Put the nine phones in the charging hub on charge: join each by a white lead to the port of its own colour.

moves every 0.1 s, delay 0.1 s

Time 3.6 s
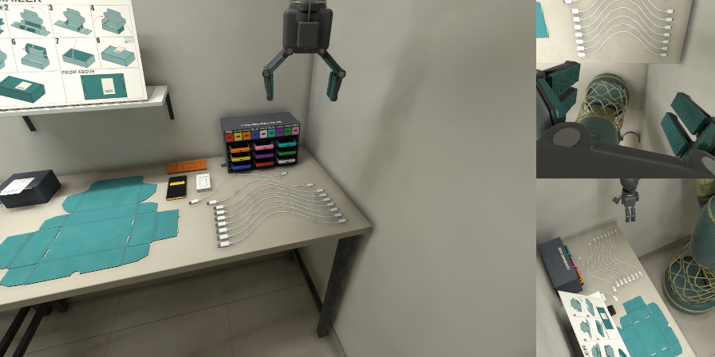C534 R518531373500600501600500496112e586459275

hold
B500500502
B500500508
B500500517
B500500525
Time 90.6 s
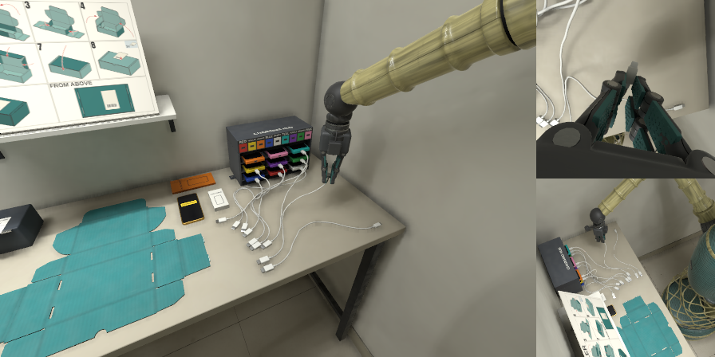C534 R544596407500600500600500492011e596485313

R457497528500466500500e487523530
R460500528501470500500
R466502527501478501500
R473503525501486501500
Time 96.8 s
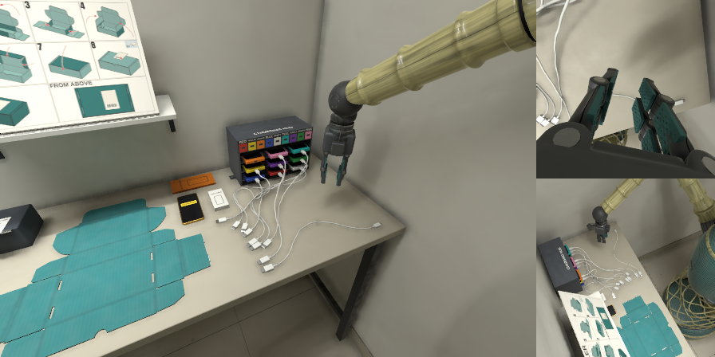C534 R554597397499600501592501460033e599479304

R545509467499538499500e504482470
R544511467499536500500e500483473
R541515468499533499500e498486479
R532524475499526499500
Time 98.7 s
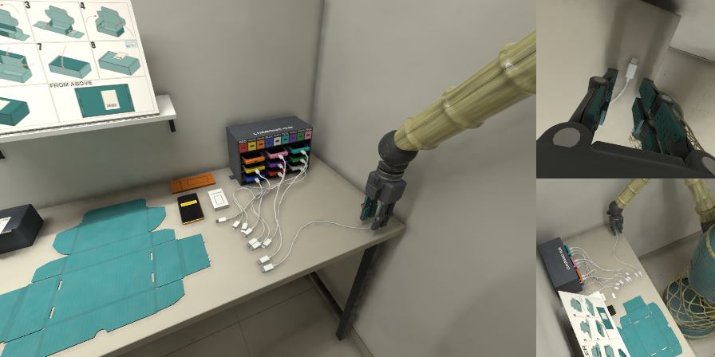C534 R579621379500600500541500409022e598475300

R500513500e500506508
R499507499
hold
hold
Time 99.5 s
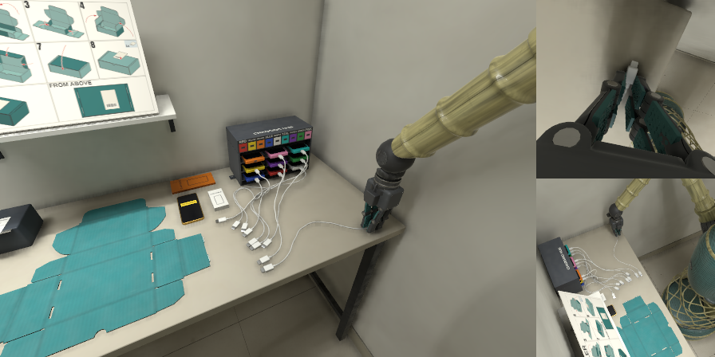C534 R579625379500600500542500409012e598477302

hold
hold
R494492502
R488484505500499500500
R481478507500495500500
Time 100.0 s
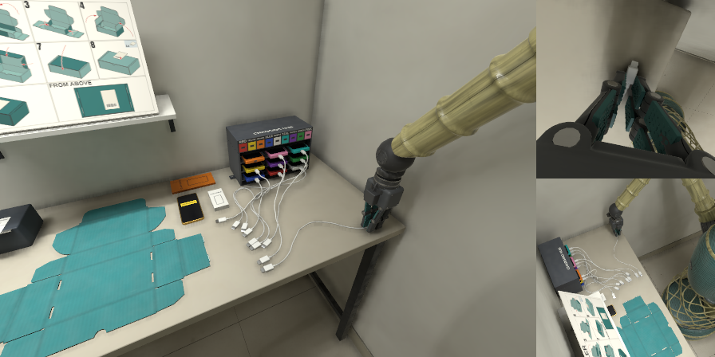C534 R577621380500600500542500409012e596475301

R475476509500490500500
R468475513500483500500e499498499
R462474515500477500500e502502502
R458475517500472500500
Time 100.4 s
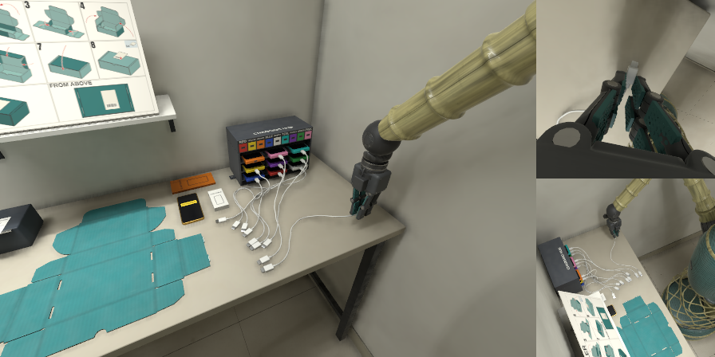C534 R563610385501600500563500423012e595474300

R455475517500468501500
R454475518500466501500
R454476519500465501500e501512516
R453481519500465501500e498515521
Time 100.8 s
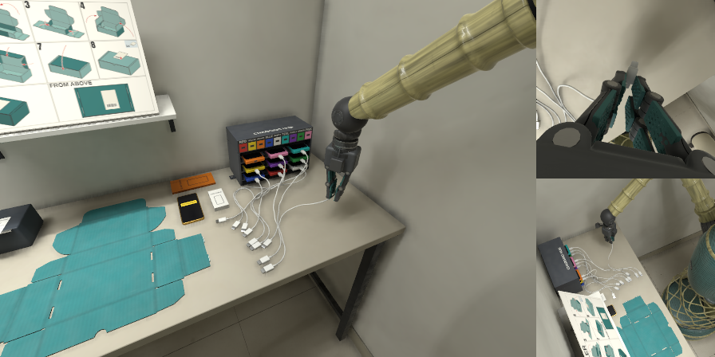C534 R543599393500600500593500464011e594477305

R451486520500465501500e492516525
R449493520500466500500e486518528
R448498520500468500500e482520530
R449501521500471501500e478521529
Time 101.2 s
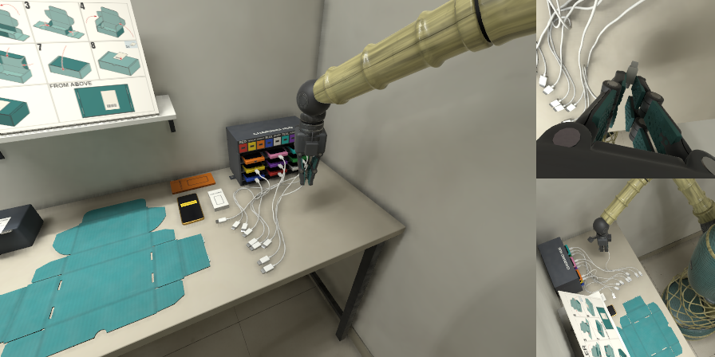C534 R524595401501600500600499509011e588485317

R452501521501476501500e476520527
R459502521501484501500
R467503523501492501500
R477505524500497500500
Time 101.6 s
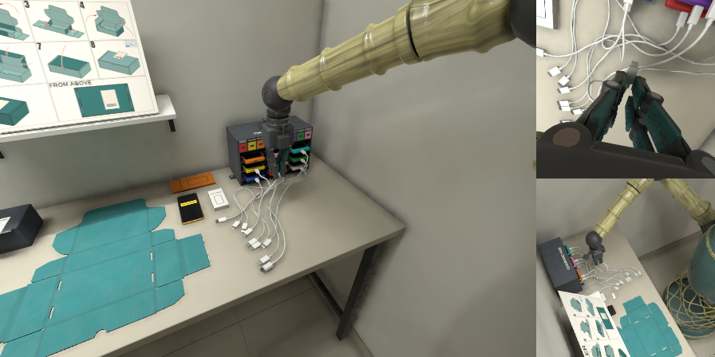C534 R504595410500600500592500540011e577493328

R484506523500499500500
R489506521
R492504517
R496502510
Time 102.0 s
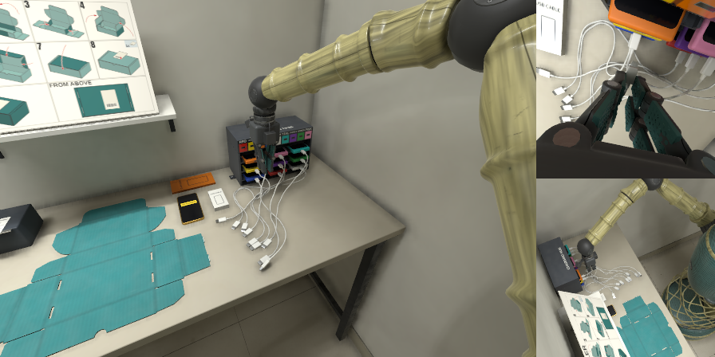C534 R497598421500600499591500541011e569499334

hold
hold
hold
R499500500
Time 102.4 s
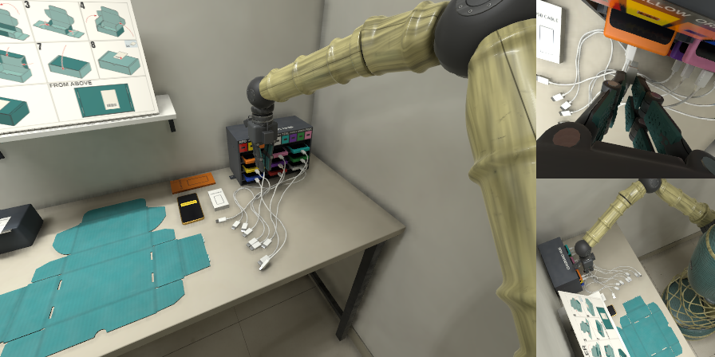C534 R497598422500600500591500541011e569500335

hold
R498500500
R495500502
R493500504
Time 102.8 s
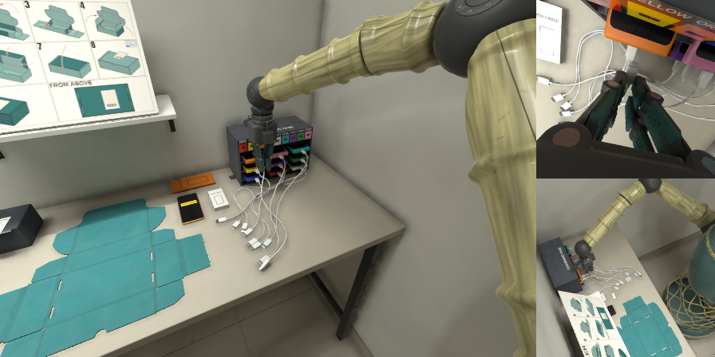C534 R496598422500600500591500541011e568500335

R495500504e498505504
R498500503
R500500502
hold
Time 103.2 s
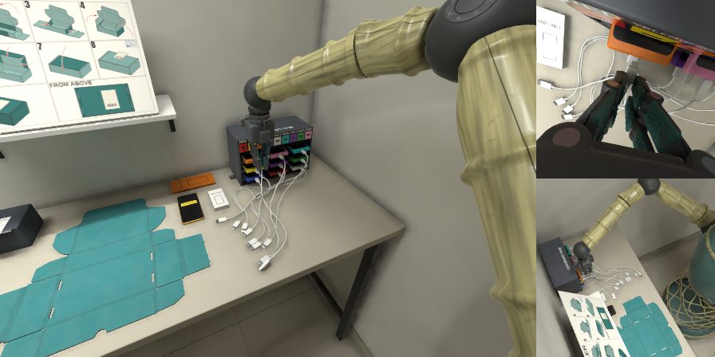C534 R495598424500600500591500541011e567502336

hold
hold
hold
hold
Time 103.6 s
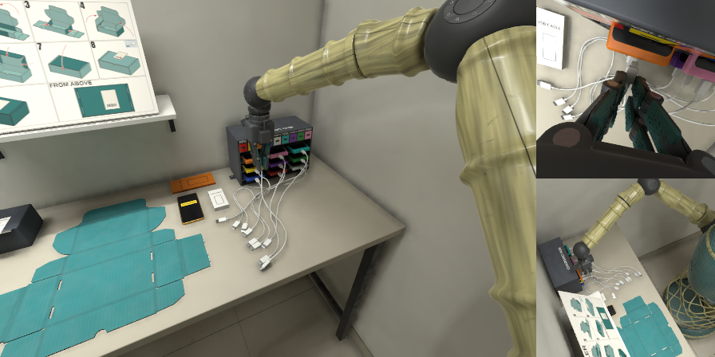C534 R495598424500600500591500541011e567502336

hold
R498499502
R497499504
R497500505
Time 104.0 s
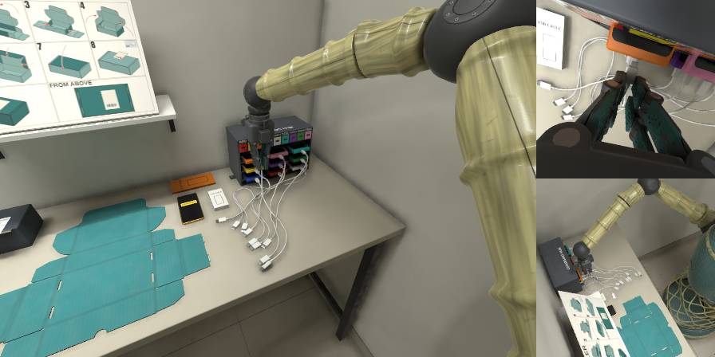C534 R494598424500600500591500541011e566502337

R497500506
R497500507
R496500507
R497500505
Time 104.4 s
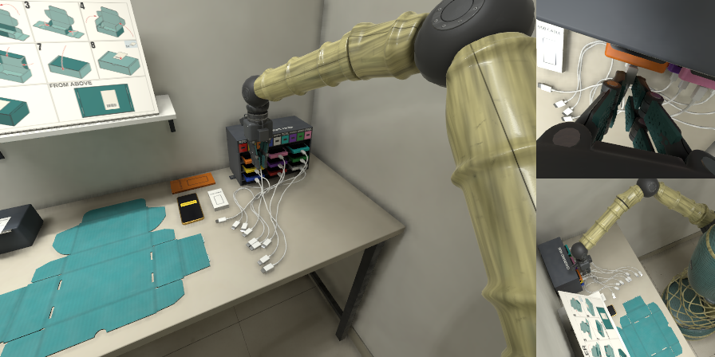C534 R493598426501600499591500541011e564504338

hold
hold
R498500503
R499500502502500501500
R499500501
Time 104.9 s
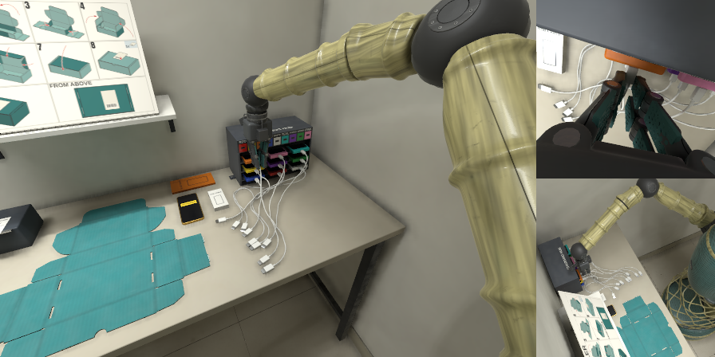C534 R493598426501600500591500541011e564503338

R500499500
hold
hold
R500500500
hold
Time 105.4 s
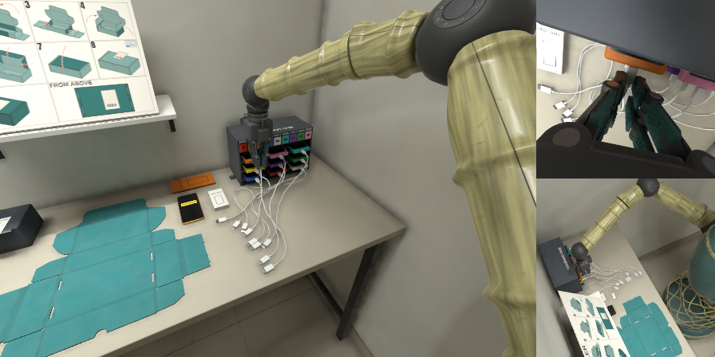C534 R493598426500600500591500541011e565503337

hold
hold
R500499499500500500510
hold
hold
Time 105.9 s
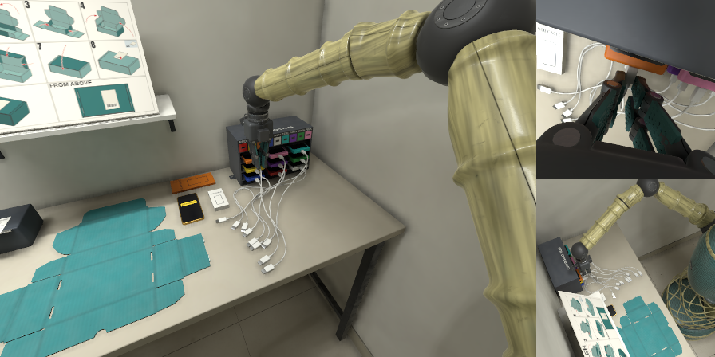C534 R494598426500600500591500541022e565503337

R499500500
R500497499
R502490495
R506485486
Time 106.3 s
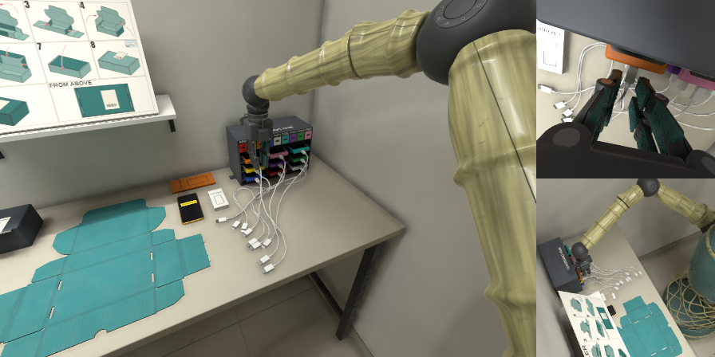C534 R494597425500600500591500541022e566501336

R510484475e518481484
R513489465500498500500e524479480
R513494458499494500500e525480479
R511500453498487499500e526484481
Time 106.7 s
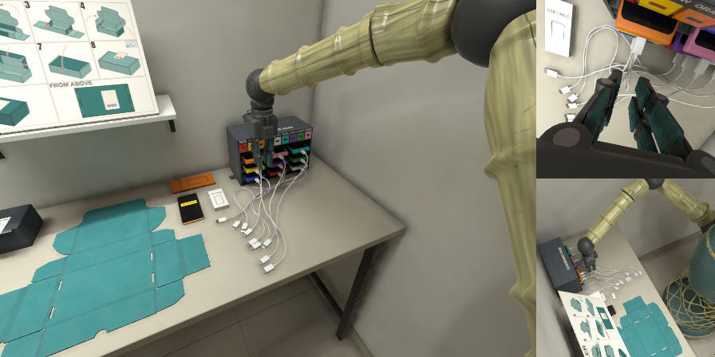C534 R499592411500600500589500545022e575492328

R509504452497477499500e527491486
R508507451497469498511e527496489
R507507453497465497500e525500492
R505507455497464497500
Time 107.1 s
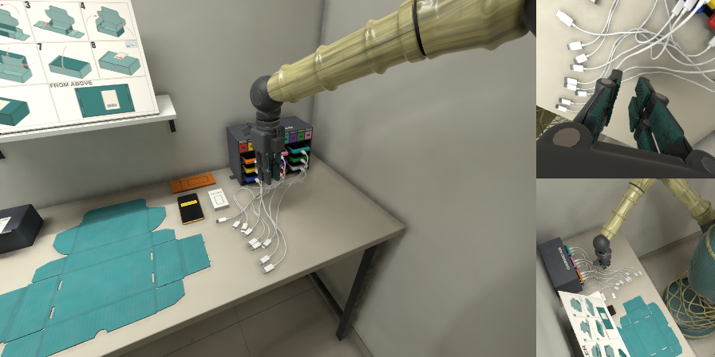C534 R503594390504600498563499578033e587489322

R505508456497464497500
R505508458497464497500e518502495
R505507459498464496500e517503496
R506508458499464496500e516502495
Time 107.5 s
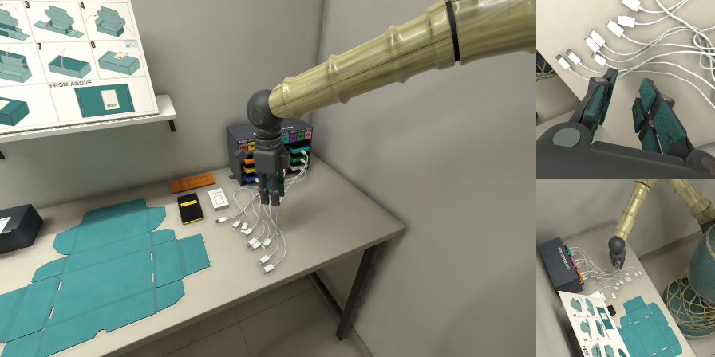C534 R505597373509600499519499598033e595489319

R506508456499465496500e515501494
R505512457500466497500
R505518459500468497500
R504525468500474498500e505506504
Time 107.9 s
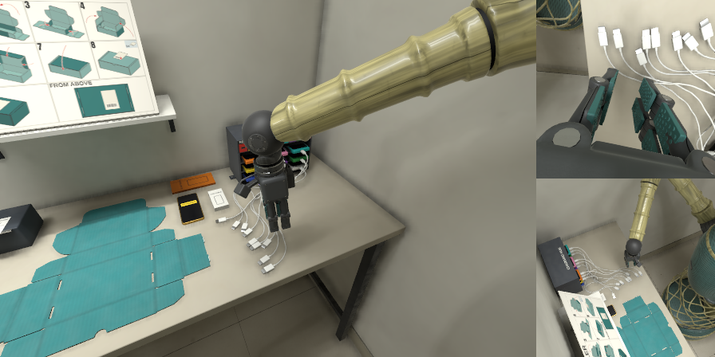C534 R507602354513599506466499594033e600489316

R502531482500483498500e499511512
R501532493500491499500
R500526498
R499515499
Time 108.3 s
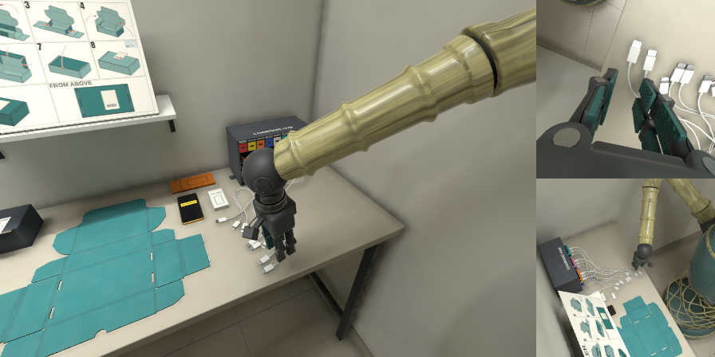C534 R508615347514599510445500584033e598493321

hold
hold
hold
hold
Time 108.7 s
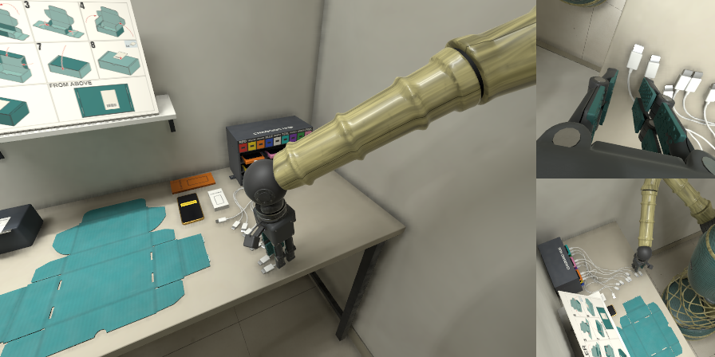C534 R508618347514599509446500584033e598494322

R504506504500500500489
R508511506
R506513505
R501512501500499500500e500508507
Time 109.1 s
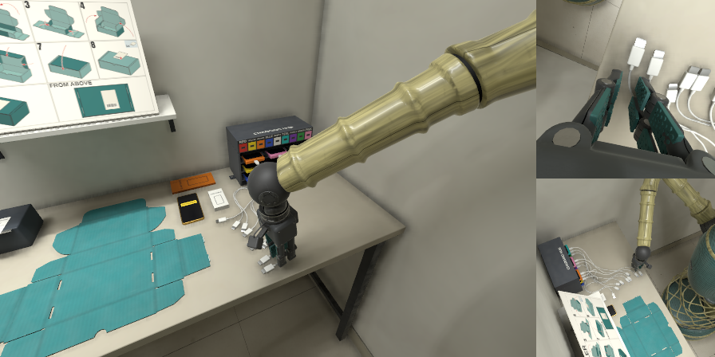C534 R510622349514599509446500584022e598496323

R497508498
R495505496
R492502495
R491500494
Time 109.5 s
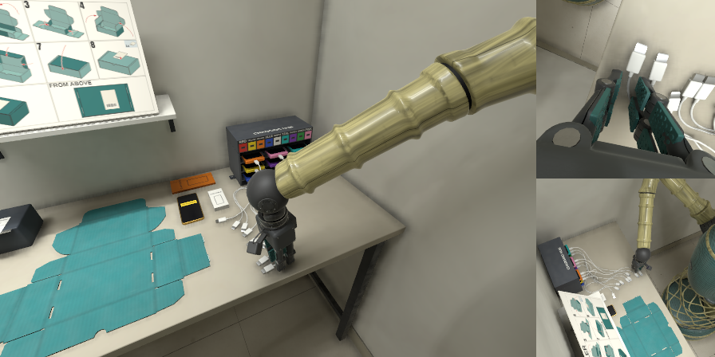C534 R508624347514599509445500584022e596497325

R491499494
R492500495
R495500497
hold
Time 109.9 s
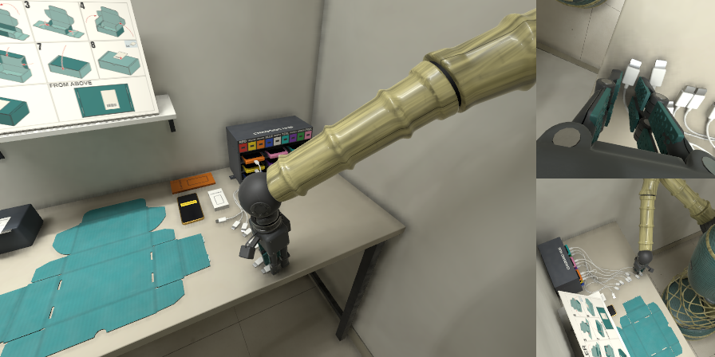C534 R505624345514599509445500584022e593496326

hold
hold
R499500500500500500478
hold
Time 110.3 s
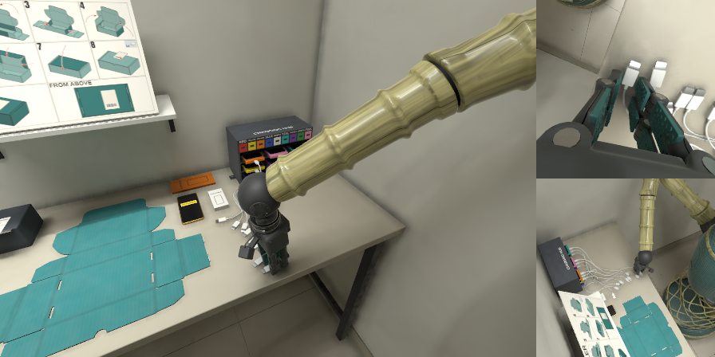C534 R505624345514599509445500584021e593496326

hold
hold
hold
hold
R500492504
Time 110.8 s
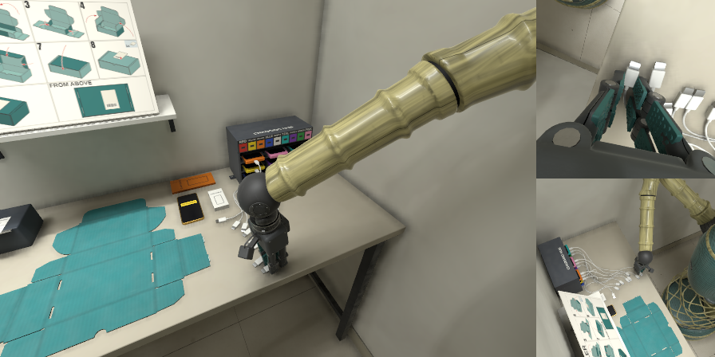C534 R505624345514599509445500584015e593496326

R500483509500501500500
R501475513500505500500e510495492
R501470516499511500500e510494491
R501464521499518500500e506489488
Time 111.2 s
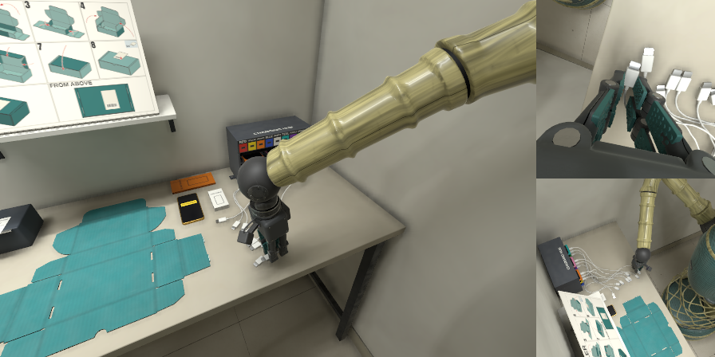C534 R505614351514599508452500588015e596494322

R500459523500523500500e502486486
R500456524500528500500e499484485
R501456527500532501500e496484486
R501462533500534501500e491487491
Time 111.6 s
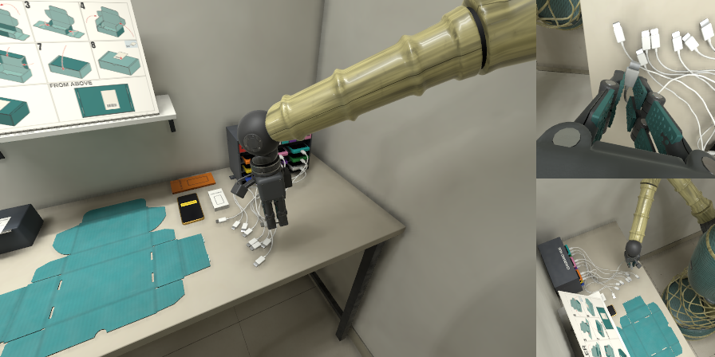C534 R506595362515599501493500600015e596487316

R501470540501535500500e486492497
R502481546501536500500e482497504
R502489549501536501500e480501509
R502494551501535501500e479505513
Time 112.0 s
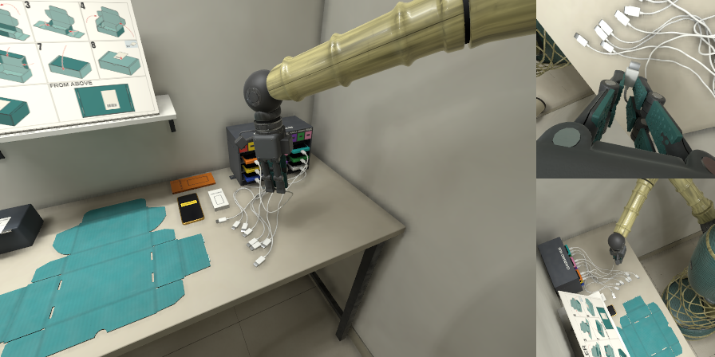C534 R507585381512599493546501589015e589486317

R502496552501534500500e478507515
R502497552501532500500e477509516
R501497551502529500500e477511516
R499498546502523500500e478513517
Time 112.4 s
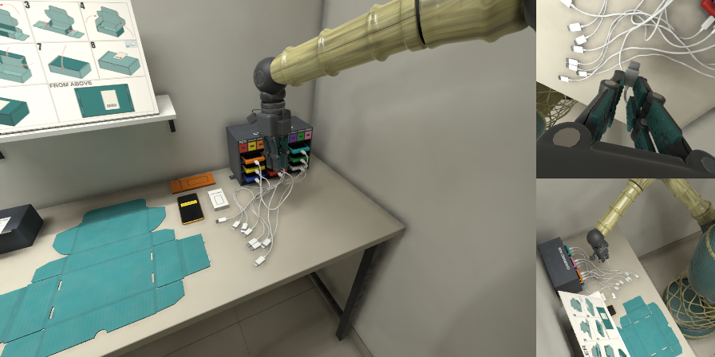C534 R508583404507599489583501556015e580490325

R496500541502518500500e479514517
R493502535501510500500e480515517
R492504531501503500500e481516517
R491505526e483516515
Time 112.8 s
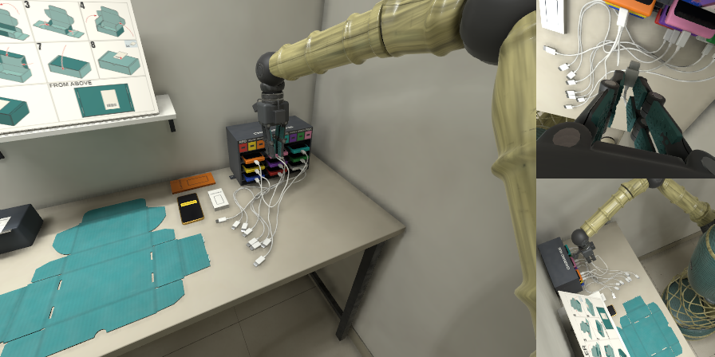C534 R505583420504599488591501541015e571497332

R490505523e483516514
R490504519e485514512
R492504515
R495502509
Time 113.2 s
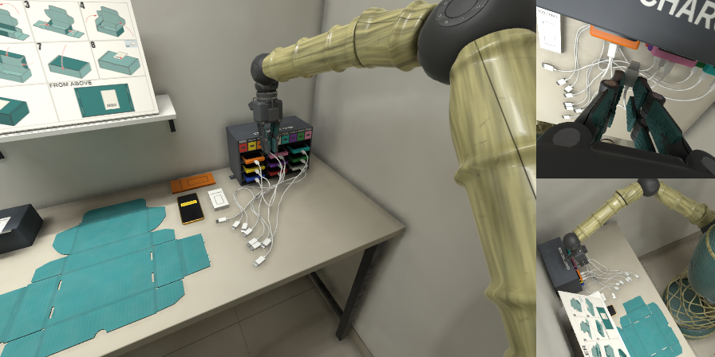C534 R501585429505599489591500541015e564503338

hold
hold
hold
R500500500
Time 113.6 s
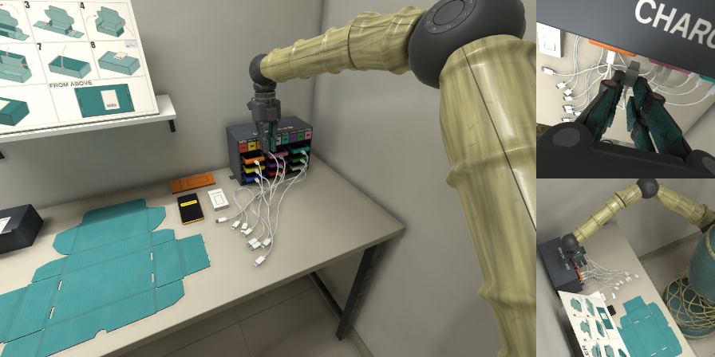C534 R501586430505599489591500541015e563504338

hold
R497500502497500498500
R495499504496500498500
R494500505497500498500
R497500504
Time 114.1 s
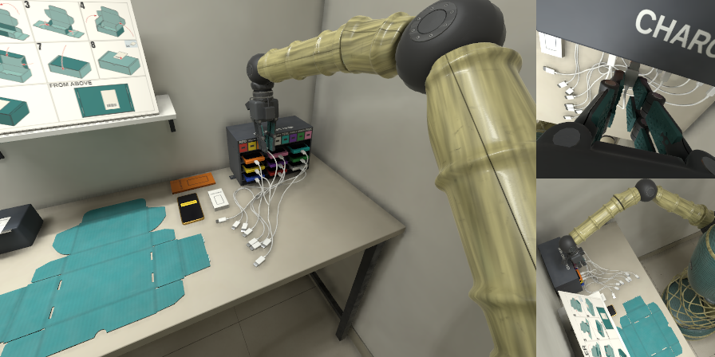C534 R499585432507599485591500541015e559507340

hold
hold
hold
R499499500
R499499502
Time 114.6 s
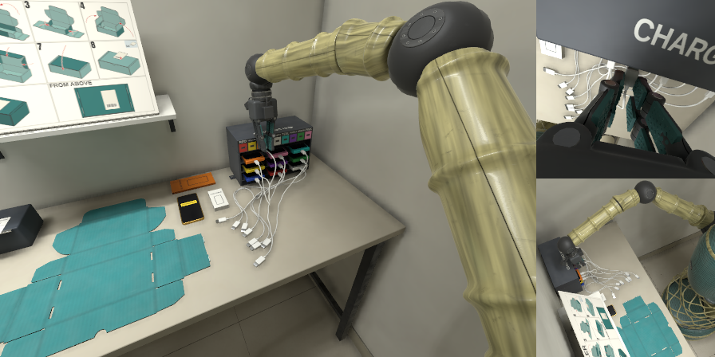C534 R499585432507599485591500541015e558508341

R498499503
R497499504
R497500505
R497500506501500501500
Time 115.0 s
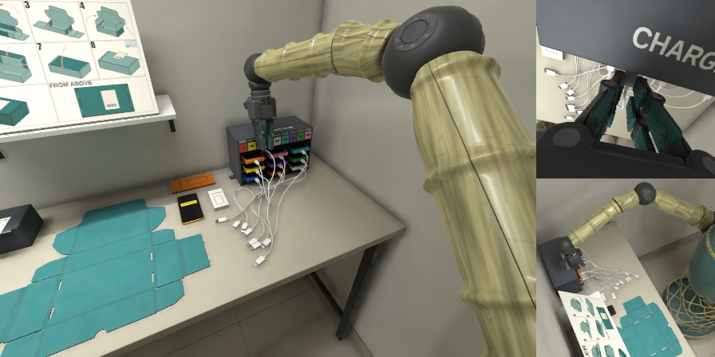C534 R498585434508598484591500541015e556509342

R496500507502500501500
R496500509503500501500
R495500510
R496500510504500502500
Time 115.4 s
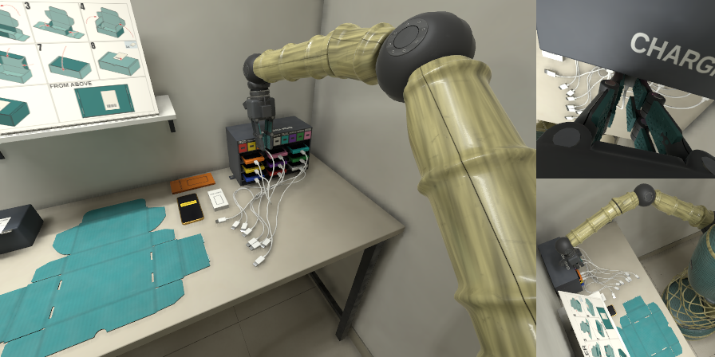C534 R498585435508598484591500541015e554511343

R496500508
hold
hold
hold
R498499504
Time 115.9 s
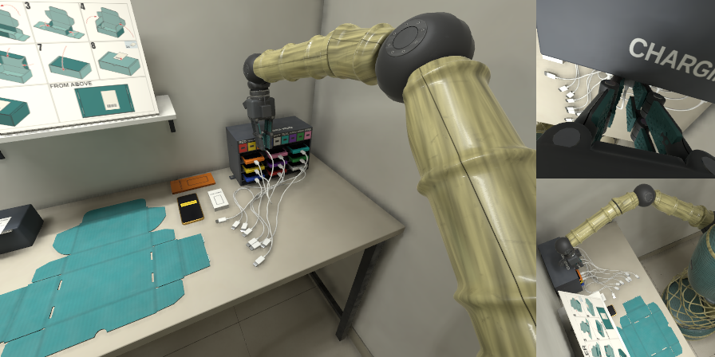C534 R497585436507599485591500541015e555510343

R498499503
R499499501502500501500
R499499500
R499499500
